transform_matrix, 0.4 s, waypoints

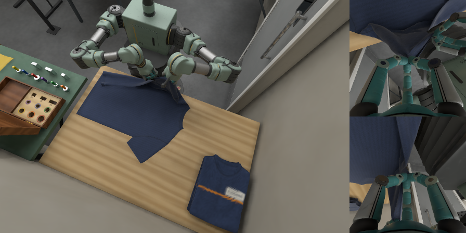R 280 113 953, -20 26 -94, -94 22 26, 0, tips 0 -8 144, 5 3 143, -5 0 142. L 288 237 1023, -25 -24 -94, 31 -94 16, 0, tips 0 9 144, 6 -4 142, -4 -4 142. Base. Camera 774 414 1822, -32 -8 -94, -36 93 4
right matrix: -0.280 -0.939 -0.202 0.280 -0.939 0.224 0.261 0.113 -0.200 0.262 -0.944 0.953; gripper: 0.000; thumb: 0.000 -0.008 0.144; index: 0.005 0.003 0.143; middle: -0.005 0.000 0.142
left matrix: 0.916 0.312 -0.251 0.288 0.253 -0.937 -0.241 0.237 -0.311 0.157 -0.937 1.023; gripper: 0.000; thumb: 0.000 0.009 0.144; index: 0.006 -0.004 0.142; middle: -0.004 -0.004 0.142
base: 0.000 0.000 0.000

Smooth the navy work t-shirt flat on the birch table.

right matrix: -0.286 -0.927 -0.243 0.318 -0.940 0.221 0.261 0.114 -0.188 0.303 -0.934 0.947; gripper: 0.021; thumb: 0.000 0.013 0.130; index: -0.019 -0.011 0.121; middle: 0.018 -0.011 0.122
left matrix: 0.906 0.314 -0.285 0.345 0.251 -0.939 -0.234 0.238 -0.341 0.141 -0.929 1.013; gripper: 0.017; thumb: 0.000 -0.011 0.131; index: -0.017 0.010 0.123; middle: 0.018 0.010 0.123
